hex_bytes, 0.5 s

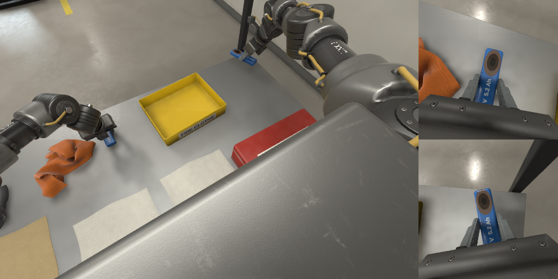R 167 596 780, -35 88 31, 66 0 75, 38. L -416 655 396, -22 91 34, 84 0 55, 38. Base. Head -31 61. Camera 671, 0 88 48, 100 0 0

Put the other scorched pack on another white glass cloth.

8327FA79A800800800B3B8287F7794800800800B36800800800800800
